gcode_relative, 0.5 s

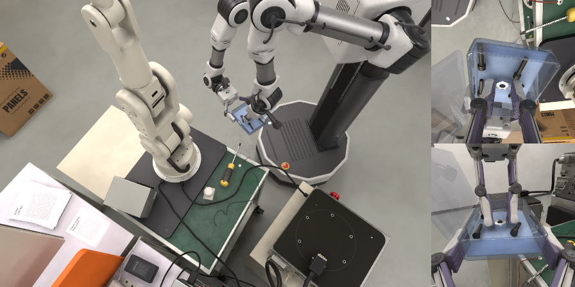R 444 106 172, -37 93 -1, 93 37 0, 87. L 429 133 191, 16 -27 -95, 87 50 0, 22. Camera 645 680 1174, -5 -43 -90, -97 23 -5

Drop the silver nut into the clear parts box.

T1 G91 G1 X-0.3 Y-0.2 Z0.2 A0.0 B0.0 C0.0 S70.0
T2 G91 G1 X11.8 Y17.6 Z48.3 A3.3 B-0.6 C3.1 S21.6
